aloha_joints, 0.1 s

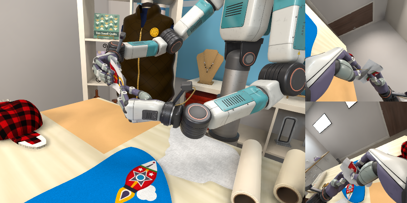R joints 39 8 -48 61 106 -47 -4, 516 158 1010, -47 81 -34, 86 50 0, 7, tips 15 36 122, 21 57 122, 4 57 123, -12 52 120, -27 54 107. L joints -7 9 13 82 124 -44 -9, 483 218 976, 45 -85 27, -89 -42 17, 0, tips 15 -40 123, 21 -52 120, 4 -50 124, -12 -49 120, -28 -54 107. Torso joints 572. Camera 481 741 1122, -15 -93 -32, -99 14 6
[-0.115, 0.149, 0.222, 1.423, 2.170, -0.765, -0.160, 0.00, 0.015, -0.040, 0.123, 0.021, -0.052, 0.120, 0.004, -0.050, 0.124, -0.012, -0.049, 0.120, -0.028, -0.054, 0.107, 0.684, 0.142, -0.840, 1.056, 1.849, -0.817, -0.075, 0.07, 0.015, 0.036, 0.122, 0.021, 0.057, 0.122, 0.004, 0.057, 0.123, -0.012, 0.052, 0.120, -0.027, 0.054, 0.107, 0.572]

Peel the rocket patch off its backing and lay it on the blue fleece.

[-0.116, 0.149, 0.222, 1.425, 2.169, -0.764, -0.159, 0.00, 0.017, -0.058, 0.114, 0.020, -0.044, 0.117, 0.004, -0.044, 0.120, -0.012, -0.048, 0.120, -0.028, -0.052, 0.106, 0.683, 0.141, -0.840, 1.056, 1.849, -0.817, -0.076, 0.06, 0.015, 0.037, 0.121, 0.021, 0.057, 0.122, 0.004, 0.058, 0.123, -0.012, 0.053, 0.119, -0.027, 0.054, 0.107, 0.572]
